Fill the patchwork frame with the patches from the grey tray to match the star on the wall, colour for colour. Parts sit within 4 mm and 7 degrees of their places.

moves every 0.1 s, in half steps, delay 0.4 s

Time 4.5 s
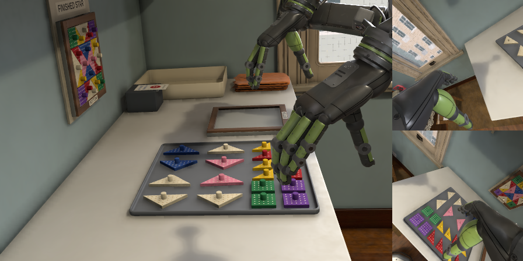C519 R539556490514598488402513485096t515488623i521606624m504606625r487607622l472604602e561529573 L535558392499600500599501512096t515512623i521394624m504394625r487393622l472396602e612552359

R563498453462512445500e505514514
R563486453460516437500e506514516
R558474454459522430500e506518516
R550462456459528424500e507520514
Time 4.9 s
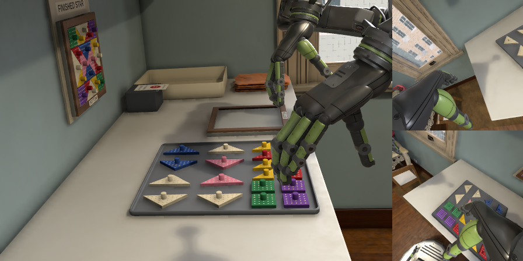C519 R551559480541585466409537482096t515488623i521606624m504606625r487607622l472604602e561532575 L535558392499600500599501512096t515512623i521394624m504394625r487393622l472396602e612552359

R537448458459532416500e508516516
R517438463462536409500e508516516
R493434471464542403500e510518517
R468436478467546397500e510522519 Le500500500
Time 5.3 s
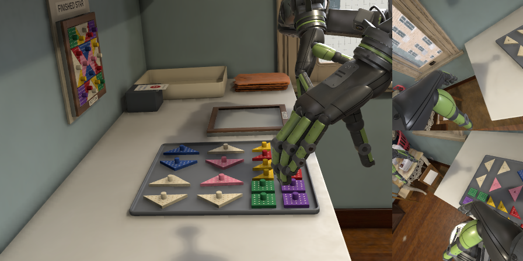C519 R565554468566543438433571478096t515488623i521606624m504606625r487607622l472604602e562535578 L535558392499600500599501512096t515512623i521394624m504394625r487393622l472396602e612552359

R443440482469550390500e507522514
R421452479475550383500e498516500
R414466473480544380500e489510485
R415476467484538381500e482508471
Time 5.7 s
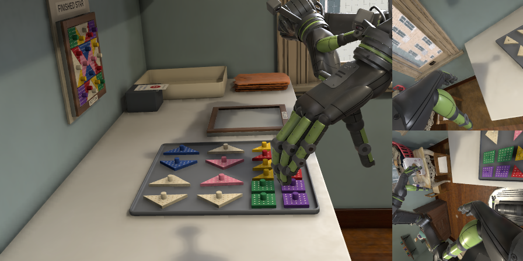C519 R566538459549477416485593466096t515488623i521606624m504606625r487607622l472604602e564539581 L535558392499600500599500512096t515512623i521394624m504394625r487393622l472396602e612552359

R416482465481536382500
R417488470477536381500
R418500474473536380500
R425512480473536382500e480500456
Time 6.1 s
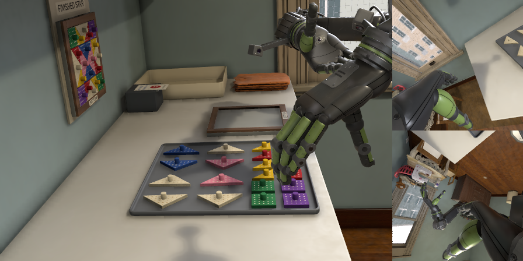C519 R545528453480448417547569445096t515488623i521606624m504606625r487607622l472604602e562541578 L535558392499600500599500512096t515512623i521394624m504394625r487393622l472396602e612552359

R434528482473536382500e482498456
R448540485472536388500e484500457
R459552490471538390500e486502457
R467558498475542397500e487498460
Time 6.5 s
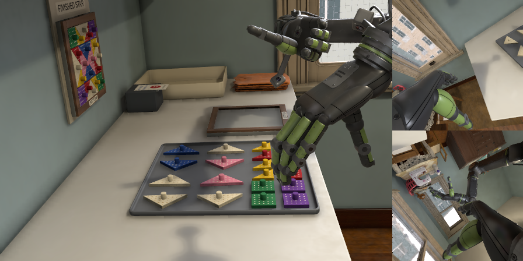C519 R524529447424482438563502422096t515488623i521606624m504606625r487607622l472604602e558541569 L535558392499600500599501512096t515512623i521394624m504394625r487393622l472396602e612552359

R475560508481546409500e490496465
R483562519486546421500e493494471
R491560527492546430500e493492478
R501560531497546436500e495492478 Le500504500
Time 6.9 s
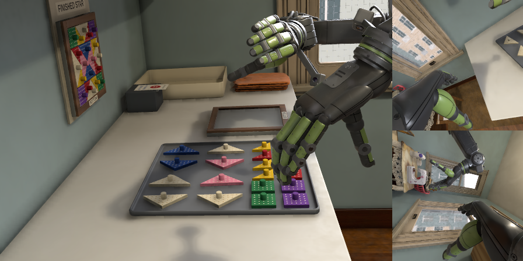C519 R514539445417536457524452416096t515488623i521606624m504606625r487607622l472604602e555541561 L535558392499600500599500512096t515512623i521394624m504394625r487393622l472396602e612552359

R509554531500544442500e497492479 Le498506501
R517546531500540451500e497492479
R522540530503538455500e498494483
R524536528504534460500e498492483
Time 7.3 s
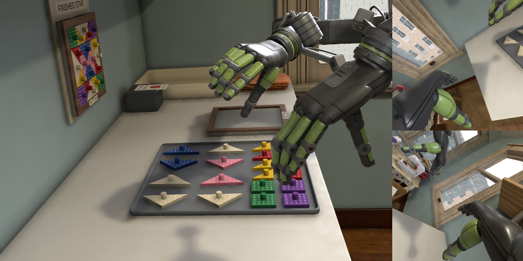C519 R510557450446581478454450426096t515488623i521606624m504606625r487607622l472604602e553540554 L535558392499600500599501512096t515512623i521394624m504394625r487393622l472396602e612552359

R524530527506530466500
R523522524507528473500
R522518520505524479500
R519514517504518483500
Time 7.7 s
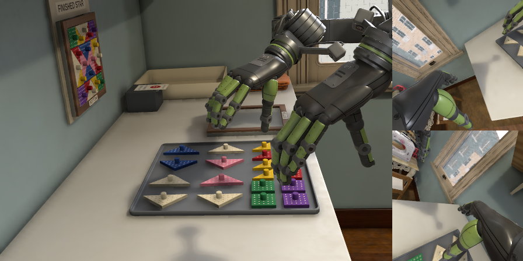C519 R515568457476597491420475446096t515488623i521606624m504606625r487607622l472604602e553538550 L535558392499600500599501512096t515512623i521394624m504394625r487393622l472396602e612553359

R515508514505514487500
R512504511504510491500
hold
R503500503500500498500
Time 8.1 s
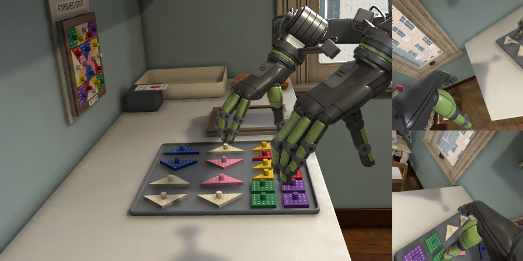C519 R521574461494600498407494463096t515488623i521606624m504606625r487607622l472604602e553538548 L535558392499600500599501512096t515512623i521394624m504394625r487393622l472396602e611553359

R501498502
hold
hold
hold
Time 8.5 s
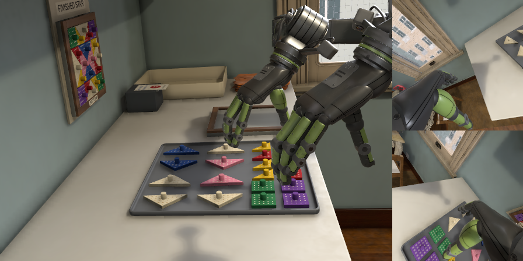C519 R522575463500600500405500468096t515488623i521606624m504606625r487607622l472604602e553538547 L535558392499600500599501512096t515512623i521394624m504394625r487393622l472396602e611553359

hold
R503496503
R503496505
hold
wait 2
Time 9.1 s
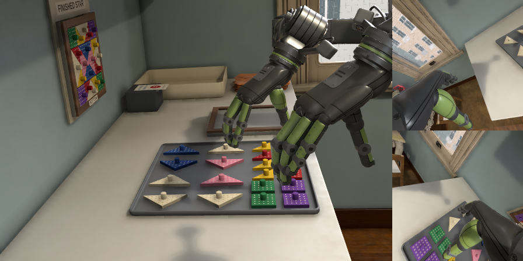C519 R522575463500600500405500468096t515488623i521606624m504606625r487607622l472604602e553538547 L535558392499600500599501512096t515512623i521394624m504394625r487393622l472396602e611553359

Rm500498500
Ri498500500m500481499r500489501l500498501
Ri496500500m500456485r500458494l502476507
Ri495500500m502445462r502437467l506446496
Rm502460457r503450448l507440468
Ri498500500m502483470l505463455
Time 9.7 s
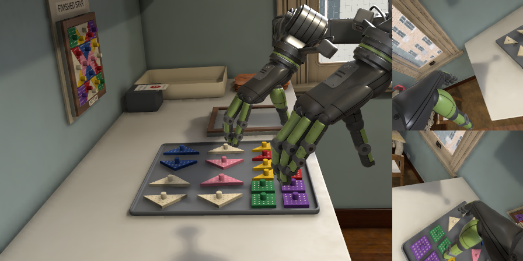C519 R523575464500600500405500468096t515488623i521606624m504600625r488604622l472604603e553538547 L535558392499600500599501512096t515512623i521394624m504394625r487393622l472396602e611553359

Rl501490465
Rm500499494l500500486
Rt500501500i500499500m500500495r500501495l500501494
Rt500512501i500489501
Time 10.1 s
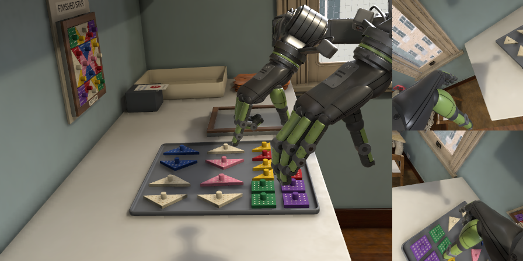C519 R523575464500600500405500468071t515488623i516604624m506544582r490539575l479538576e553538547 L535558392499600500599501512096t515512623i521394624m504394625r487393622l472396602e611553359

R502498500t500515501i500487501
R502500500t500515501i500485501
R502504500t500513500i500486500
R502508500t500513500i500487500
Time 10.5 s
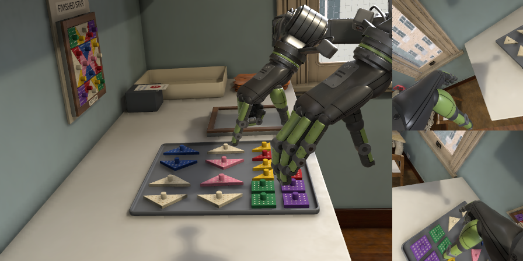C519 R523575464500600500405500468065t515492624i515601625m506543575r490540567l479539560e553538547 L535558392499600500599501512096t515512623i521394624m504394625r487393622l472396602e611553359

R502512500t500513500i500488500e500498500
R502516500t500511500i500488500e500500500
R501520502t500509500i500488500e499512496
R502528500t500509500i500495500e499516498
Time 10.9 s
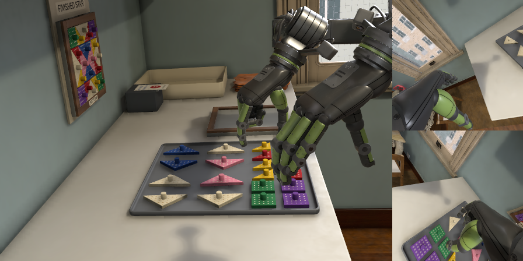C519 R523576463500600500405500468037t515510624i515582625m506543574r490540566l479539560e553539547 L535558392499600500599501512096t515512623i521394624m504394625r487393622l472396602e611553359

R502532500500500500500t500502500i500496500e500516500
R502536500t500503500
R502536500t500502499i500496499
R502538500t501509498i501491498m500500498r500500498l500500498
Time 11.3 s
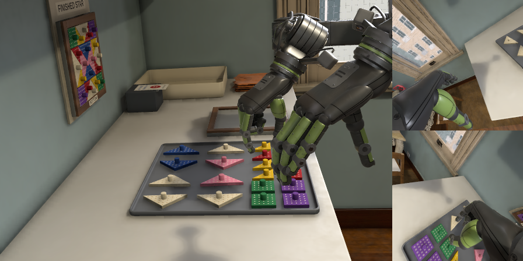C519 R523580463500600500405500468019t515522624i516569625m506543574r490540566l479539560e553540547 L535558392499600500599501512096t515512623i521394624m504394625r487393622l472396602e611553359

R502538500t500503500i500498500m500501500r500500499l501500500
R500536500t500506499i500495499m500500499r500500498l500500499
R500532500t499497501i499505501m500500501r500500501l500500501
R502526500i499504501m500500501
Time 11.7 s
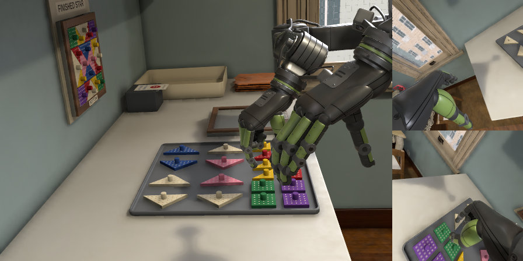C519 R523590463500600501405501468011t516528624i516564625m506543573r490540566l478539559e553545547 L535558392499600500599500512096t515512623i521394624m504394625r487393622l472396602e611553359

R501518502
R501510502
hold
hold
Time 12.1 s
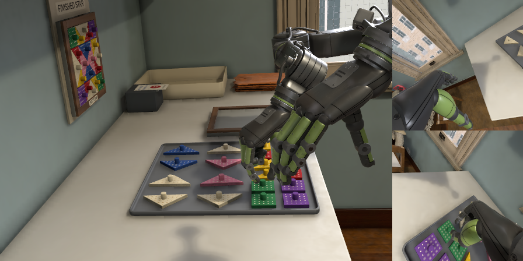C519 R523597462500600501405501468011t515529624i516565625m506543574r490540566l479539559e553549547 L535558392499600500599501512096t515512623i521394624m504394625r487393622l472396602e611553359

hold
R501506502
R499516504500500498500
R499522504
R500524502
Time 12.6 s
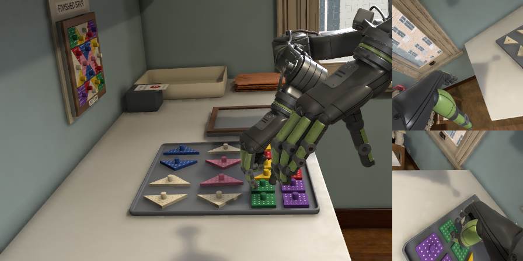C519 R523599462500600501405501468013t515527624i515566626m506544574r490540566l479539560e553550547 L535558392499600500599501512096t515512623i521394624m504394625r487393622l472396602e611553359

R502520500
R502512500
R501504502
hold
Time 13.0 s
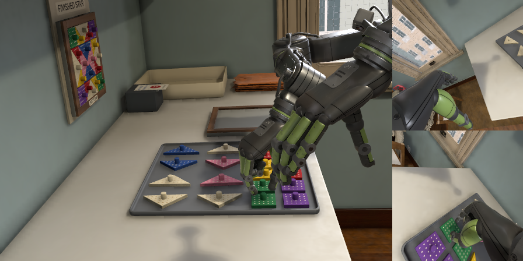C519 R522604463501600501405502468013t515527624i515566626m506544574r490540566l479539560e553553547 L535558392499600500599500512096t515512623i521394624m504394625r487393622l472396602e611553359

hold
R501496502t500506500i500495500
hold
R501496502i500494500
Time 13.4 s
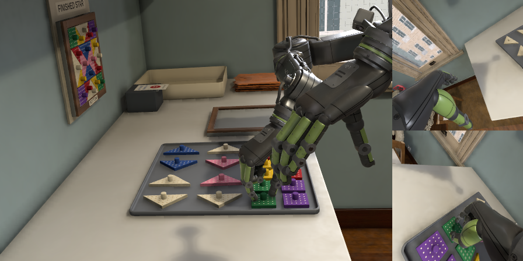C519 R522606462501600501405501468013t515527624i515566626m506544574r490540566l479539560e554554547 L535558392499600500599501512096t515512623i521394624m504394625r487393622l472396602e611553359

Rt500504500i501494500
Rt500504500i501494500
Rt500504500i501494500
Rt500503499i500496499
Rt501506498i501493497m500500497r500500498l500500498
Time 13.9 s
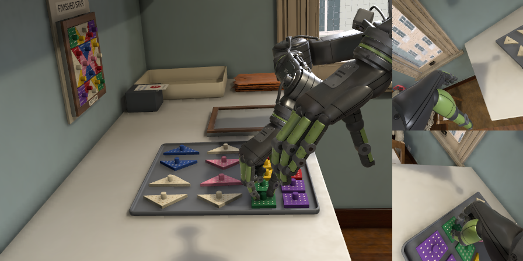C519 R522606463501600501405502468005t515533624i515562626m506544574r490540566l479539560e554554547 L535558392499600500599500512096t515512623i521394624m504394625r487393622l472396602e611553359

R501496502r500500497l501500497
R501494502t501509498i502491498m500500497r500500497
R501486502i501492498m500500497r500500497l501501497
R503478503m500500497r500500497e498484500
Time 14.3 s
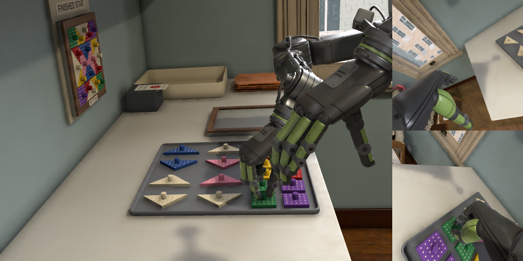C519 R522605463501600501405501468002t515534625i516558626m506544574r490540566l479539560e554554547 L535558392499600500599501512096t515512623i521394624m504394625r487393622l472396602e611553359

R502468509e498478508
R500460518m500500497r500501498l500500498e500478518
R496454542e503474540
R492452566
